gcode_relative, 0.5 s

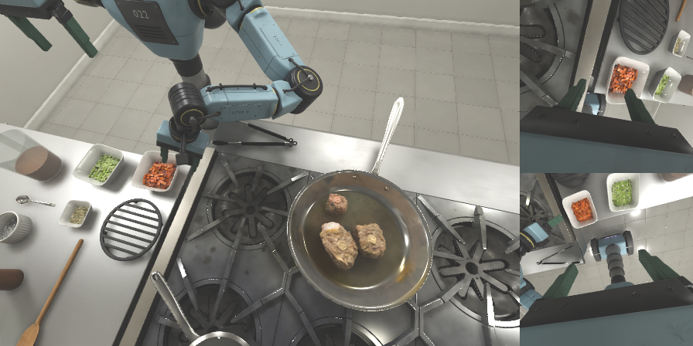R 356 3 369, 0 0 -100, 0 -100 0, 110. L 452 200 111, 26 -36 -90, 8 -92 39, 70. Camera 675 539 666, -40 -19 -90, -27 96 -8

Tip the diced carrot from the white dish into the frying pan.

T2 G91 G1 X0.9 Y-10.9 Z-7.5
